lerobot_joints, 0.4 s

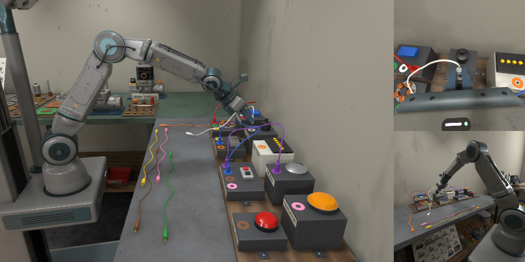R joints -12 28 -18 88 29 23 -27, 755 1 145, 70 4 -71, 6 -100 0, 10. Torso joints 345. Camera 366 -942 495, 17 91 -37, 98 -19 0
{"j1.pos": -11.6, "j2.pos": 27.6, "j3.pos": -17.5, "j4.pos": 88.3, "j5.pos": 29.0, "j6.pos": 22.5, "j7.pos": -26.8, "grip.pos": 9, "t1.pos": 344.9}

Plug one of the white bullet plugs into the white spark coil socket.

{"j1.pos": -10.3, "j2.pos": 27.9, "j3.pos": -15.4, "j4.pos": 90.1, "j5.pos": 30.3, "j6.pos": 19.3, "j7.pos": -28.7, "grip.pos": 0, "t1.pos": 344.9}
